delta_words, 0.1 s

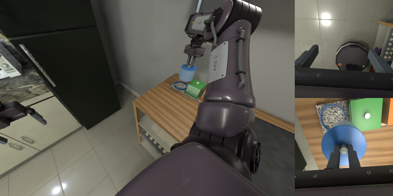R 292 313 644, 0 100 0, 66 -1 -75, 16. L -490 369 189, 0 100 0, 74 0 67, 110. Base. Head -42 44. Camera 554, 0 70 71, 100 0 0

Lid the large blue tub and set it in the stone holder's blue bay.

R up 1 close 16 L right 0 tipaway 0 B522500516 E501500
